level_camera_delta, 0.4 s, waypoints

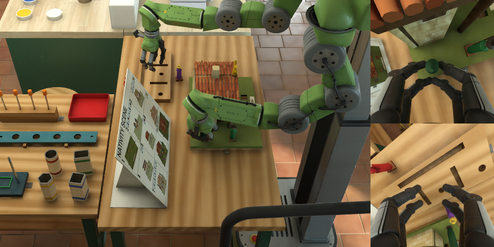R -125 1292 1619, 0 100 1, 50 -1 87, 42, tips 18 -29 147, 18 29 147, -18 29 147, -18 -28 146. L 71 1315 1236, 10 94 34, 94 2 -33, 20, tips 19 18 146, 18 -19 146, -18 -6 142, -18 6 142. Base. Camera 1383, 0 71 70, 100 -1 0

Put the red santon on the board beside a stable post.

R500500500500500500499t500501500i500500500m500500500r500500500 L501503499499501500503t500502500i500499500m500498500r500501500 B500500500
